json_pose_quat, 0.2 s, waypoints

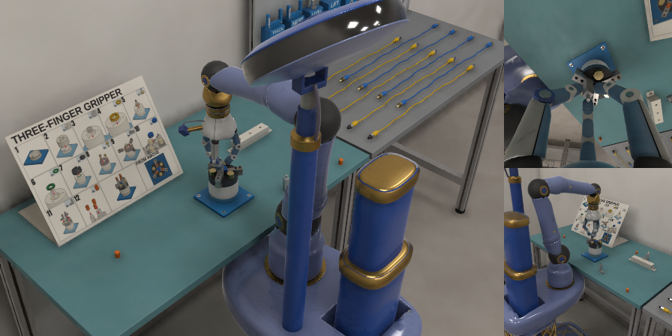R 315 16 144, -1 -1 -100, 53 -85 0, 21, tips 0 -17 146, 16 9 146, -17 10 146. Base. Camera -679 967 1170, 54 -58 -61, -73 -68 1
{"arm": {"position": [0.315, 0.016, 0.144], "rotation": [0.003, 0.962, 0.273, -0.005], "gripper": 0.021, "thumb": [0.000, -0.017, 0.146], "index": [0.016, 0.009, 0.146], "middle": [-0.017, 0.010, 0.146]}, "base": [0.000, 0.000, 0.000]}

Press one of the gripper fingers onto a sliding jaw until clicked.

{"arm": {"position": [0.316, 0.015, 0.141], "gripper": 0.022, "thumb": [0.000, -0.019, 0.146], "index": [0.016, 0.009, 0.147], "middle": [-0.017, 0.009, 0.146]}}
